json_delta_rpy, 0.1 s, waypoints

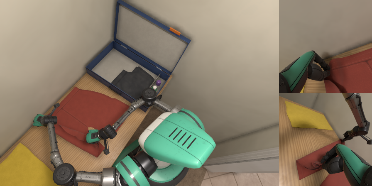R 340 253 123, 1 0 -100, 58 82 1, 0, tips 11 37 124, 23 47 124, 3 49 125, -10 43 56, -22 42 51. L 655 430 72, 1 0 -100, -83 -56 -1, 0, tips 14 -34 125, 22 -48 125, 7 -49 126, -10 -43 56, -22 -42 50. Base. Camera 104 269 1265, 26 -37 -89, -63 -77 14

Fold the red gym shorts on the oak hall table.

{"right": {"position": {"x": 0.4, "y": -5.6, "z": 2.3}, "rotation": {"roll": 0.0, "pitch": 0.0, "yaw": -0.7}, "thumb": {"thumb_x": 5.6, "thumb_y": 24.0, "thumb_z": -9.4}, "index": {"index_x": -2.6, "index_y": -8.9, "index_z": -4.3}, "middle": {"middle_x": 1.6, "middle_y": -11.2, "middle_z": -6.5}, "ring": {"ring_x": -0.1, "ring_y": 0.2, "ring_z": -0.2}, "little": {"little_x": 0.5, "little_y": -0.7, "little_z": 0.2}}, "left": {"position": {"x": 3.1, "y": -8.5, "z": 8.6}, "rotation": {"roll": 0.0, "pitch": 0.0, "yaw": -0.8}, "thumb": {"thumb_x": 3.0, "thumb_y": -26.3, "thumb_z": -9.9}, "index": {"index_x": -2.3, "index_y": 10.3, "index_z": -4.1}, "middle": {"middle_x": -2.3, "middle_y": 10.6, "middle_z": -6.0}, "ring": {"ring_x": -0.2, "ring_y": 0.4, "ring_z": 0.0}, "little": {"little_x": 0.4, "little_y": 0.0, "little_z": -0.1}}}
